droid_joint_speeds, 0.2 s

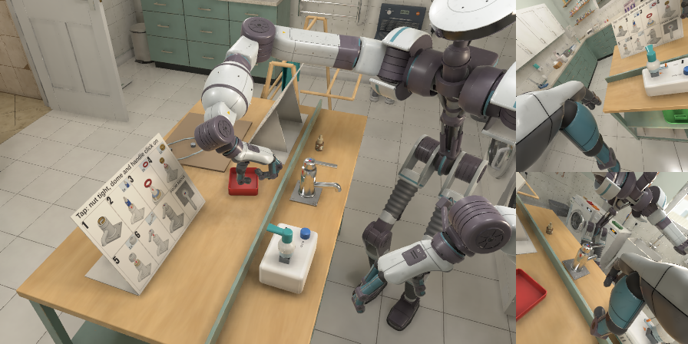R joints 131 50 -117 88 -42 94 65, 641 -291 182, -8 2 -100, -83 55 8, 30, tips 24 22 137, 25 91 135, 8 54 93. L joints 96 57 -61 107 75 -68 13, 753 229 232, 0 0 -100, -83 56 0, 119, tips 22 14 152, 30 -130 154, 6 -130 154. Torso joints 448. Base. Camera 1320 396 985, -55 -56 -62, -72 70 0

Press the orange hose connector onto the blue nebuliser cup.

[0.12, 0.48, -0.20, 0.18, 0.00, -0.13, 0.17, 0.84, 0.000, 0.034, -0.007, 0.001, -0.017, 0.001, 0.000, 0.000, 0.000, 0.01, 0.00, 0.01, 0.00, 0.00, -0.01, 0.00, 0.00, 0.000, 0.000, 0.000, 0.000, 0.000, 0.000, 0.000, 0.000, 0.000, -0.006, 0.000, 0.000, 0.00]
